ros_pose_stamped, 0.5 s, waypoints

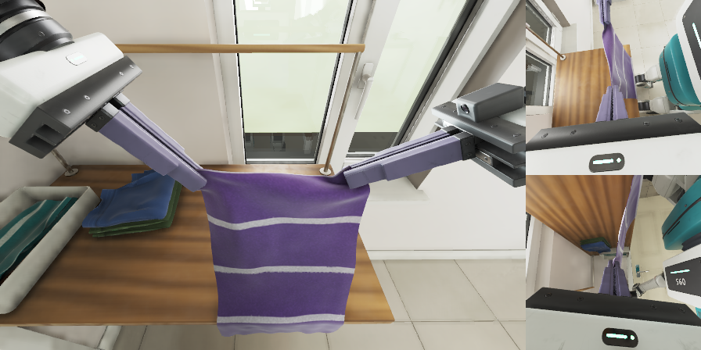R 354 -125 288, 7 85 -52, -96 19 18, 2. L 346 90 291, 5 -54 -84, -100 -5 -3, 2. Base. Head 0 42. Camera 154 0 469, 74 0 -67, 0 -100 0
right_pose: {position: {x: 0.3541, y: -0.1251, z: 0.2878}, orientation: {x: -0.518, y: 0.701, z: 0.368, w: 0.324}}
right_gripper: {position: 0.0020}
left_pose: {position: {x: 0.3460, y: 0.0904, z: 0.2911}, orientation: {x: 0.691, y: -0.664, z: 0.216, w: 0.186}}
left_gripper: {position: 0.0021}
base: {forward: 0.0000, left: 0.0000, turn_left: 0.000}
head: {pan: 0.000, tilt: 0.733}

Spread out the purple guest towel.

right_pose: {position: {x: 0.4260, y: -0.1250, z: 0.2305}, orientation: {x: -0.414, y: 0.783, z: 0.361, w: 0.293}}
right_gripper: {position: 0.0000}
left_pose: {position: {x: 0.4163, y: 0.0899, z: 0.2353}, orientation: {x: 0.709, y: -0.659, z: 0.205, w: 0.142}}
left_gripper: {position: 0.0031}
head: {pan: -0.002, tilt: 0.733}
